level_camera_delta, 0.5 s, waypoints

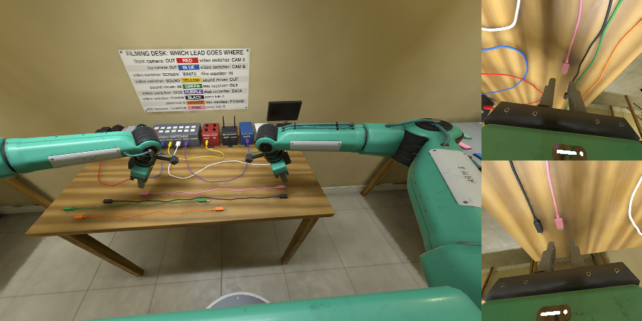R 171 485 422, 42 91 2, -7 0 100, 25. L -376 484 395, -42 91 -2, 6 1 -100, 24. Base. Head -4 43. Camera 559, 0 69 73, 100 0 0

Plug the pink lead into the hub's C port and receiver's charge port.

R496555500501503500500 L492555495 B500500500
